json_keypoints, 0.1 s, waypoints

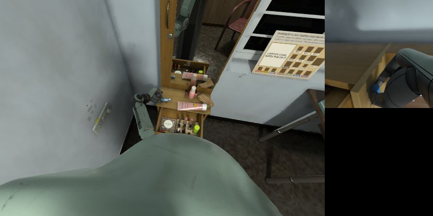R 662 165 157, 20 -71 -67, 96 27 1, 5, tips 19 38 148, 21 72 150, 8 53 81, -13 48 72. Base. Camera 95 17 1005, 50 13 -86, 25 -97 0
{"arm": {"points": [637.7, 250.2, 237.5, 650.0, 161.2, 157.0, 674.1, 167.9, 157.1], "thumb": [19.3, 38.4, 148.1], "index": [21.4, 72.4, 150.1], "middle": [8.3, 52.7, 80.7], "ring": [-13.3, 48.4, 72.1]}, "base": [0.0, 0.0, 0.000]}

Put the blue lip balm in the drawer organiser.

{"arm": {"points": [605.7, 226.3, 264.0, 623.0, 146.2, 175.8, 641.8, 153.0, 175.5], "thumb": [20.3, 45.5, 147.1], "index": [22.5, 65.5, 148.1], "middle": [8.3, 53.9, 77.9], "ring": [-13.3, 51.0, 70.1]}, "base": [-0.2, 0.0, 0.000]}
